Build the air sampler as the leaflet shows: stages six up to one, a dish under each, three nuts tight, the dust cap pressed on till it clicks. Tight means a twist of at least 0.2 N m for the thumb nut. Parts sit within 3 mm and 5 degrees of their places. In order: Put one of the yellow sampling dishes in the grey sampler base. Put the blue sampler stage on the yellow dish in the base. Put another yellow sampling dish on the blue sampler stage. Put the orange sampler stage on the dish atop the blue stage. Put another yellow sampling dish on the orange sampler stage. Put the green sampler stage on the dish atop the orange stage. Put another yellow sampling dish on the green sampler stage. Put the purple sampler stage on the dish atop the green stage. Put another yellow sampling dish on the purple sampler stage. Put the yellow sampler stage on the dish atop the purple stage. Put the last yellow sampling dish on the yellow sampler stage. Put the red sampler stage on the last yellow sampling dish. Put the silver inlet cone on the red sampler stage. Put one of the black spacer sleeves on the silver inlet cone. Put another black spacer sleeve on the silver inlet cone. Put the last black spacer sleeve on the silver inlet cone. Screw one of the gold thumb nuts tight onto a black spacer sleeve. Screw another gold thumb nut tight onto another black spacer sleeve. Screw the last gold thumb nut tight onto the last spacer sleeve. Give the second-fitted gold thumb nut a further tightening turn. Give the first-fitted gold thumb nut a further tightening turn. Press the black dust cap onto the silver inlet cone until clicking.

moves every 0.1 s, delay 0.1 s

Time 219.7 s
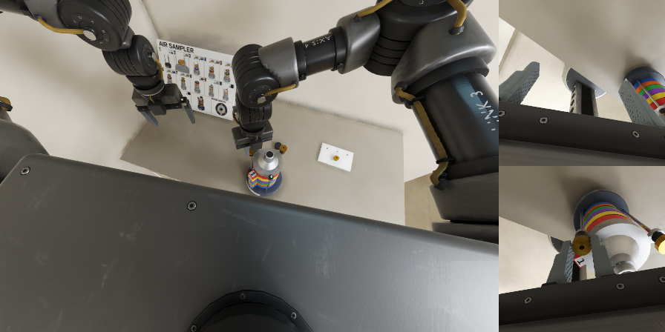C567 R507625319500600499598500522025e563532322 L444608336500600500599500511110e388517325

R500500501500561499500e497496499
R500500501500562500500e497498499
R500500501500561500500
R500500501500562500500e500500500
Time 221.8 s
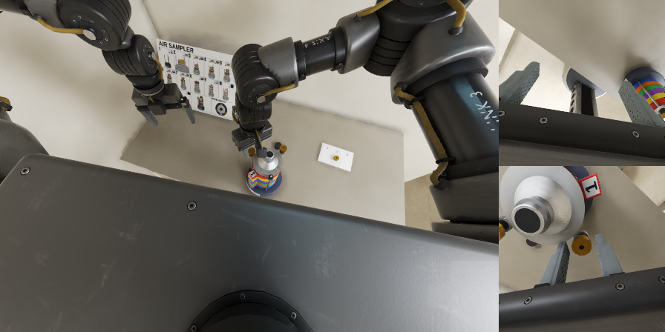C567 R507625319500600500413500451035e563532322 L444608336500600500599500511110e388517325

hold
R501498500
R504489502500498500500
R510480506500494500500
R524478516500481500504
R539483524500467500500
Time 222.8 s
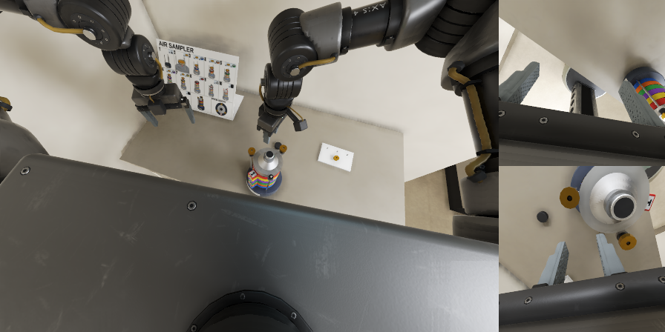C567 R525617331500600500450500413040e580523320 L444608336500600500599500511110e388517325

R553518516500456500500e536502493
R552525510500456500500e535508493
R550530506501456500500e532511493
R550533504501456500500e529514493
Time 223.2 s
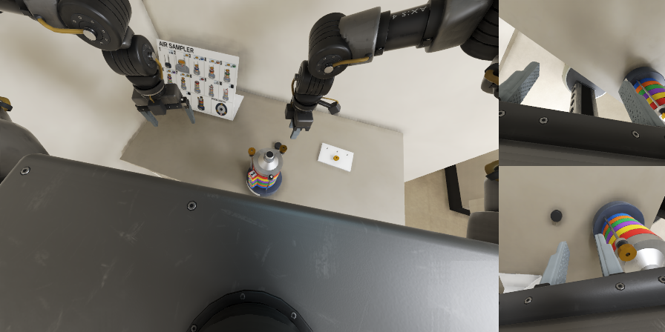C567 R546623338500600499507499400037e595523318 L444608336500600500599500511110e388517325

R549534503501456500500
R549534502500456500500e531522491
R548533502500456500500e536531488
R549534502500456500500e536532486
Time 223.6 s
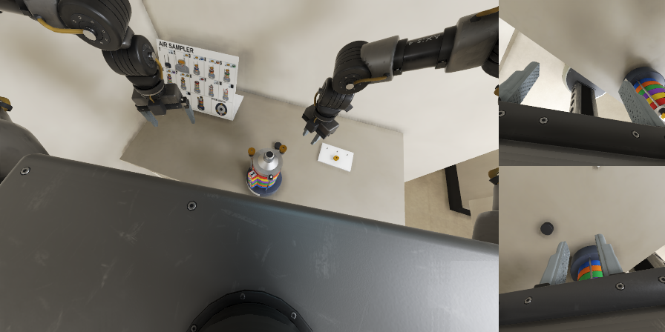C567 R565636340500600500562500422037e607529315 L444608336500600500599500511110e388517325

R550534502501456500500e533533484
R550534501501456500500e532533482
R548534501500456500500e529536481
R548535500500456500500e526535480
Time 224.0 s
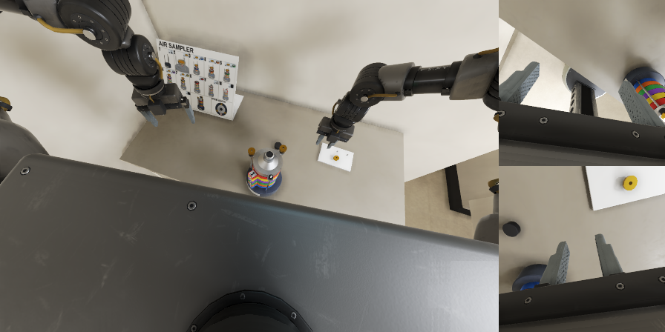C567 R582648341500600500593500463037e621542309 L444608336500600500599500511110e388517325

R546534501501457500500e519527484
R544531501501459500500e514521487
R538527501501466500500e509518491
R530522501500474500500e506515492
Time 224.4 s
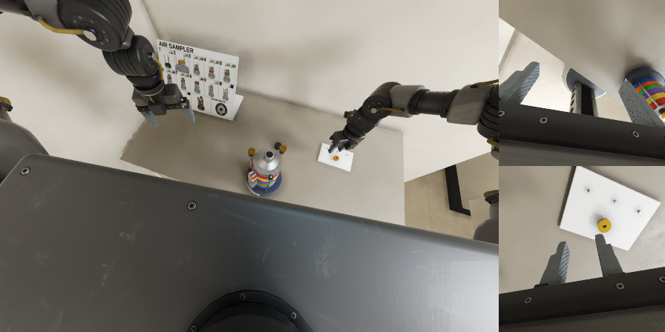C567 R603663341500600500596500527037e629554303 L444608336500600500599500511110e388517325

R517512501501485500500
hold
R500500500
hold
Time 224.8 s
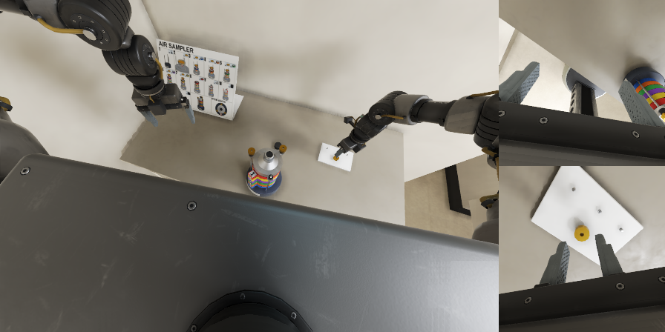C567 R611669342500600500587500549037e630557301 L444608336500600500599500511110e388517325

hold
R500508499
R501516498
R501522497
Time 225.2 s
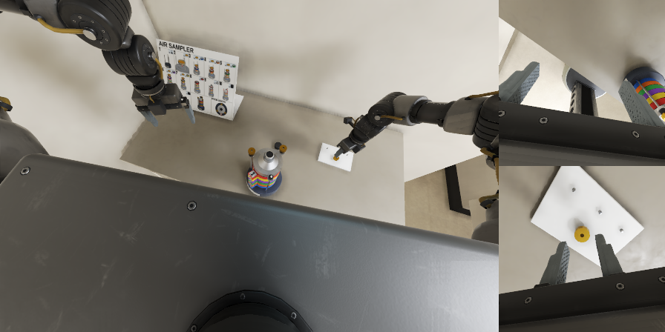C567 R611671341500600500587500549037e630558301 L444608336500600500599500511110e388517325

R501522499
R500519499
R500515500500500500463
R500508500
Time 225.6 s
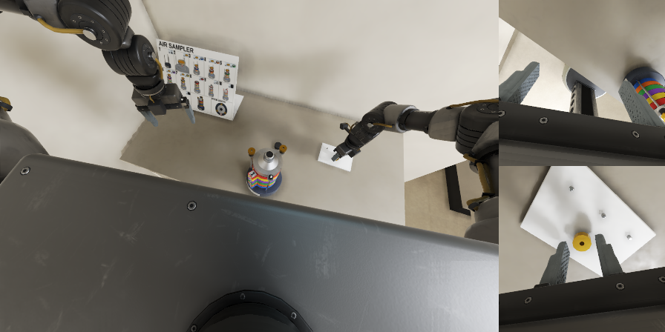C567 R611679341500600500587500549037e628564301 L444608336500600500599500511110e388517325

hold
hold
hold
hold
hold
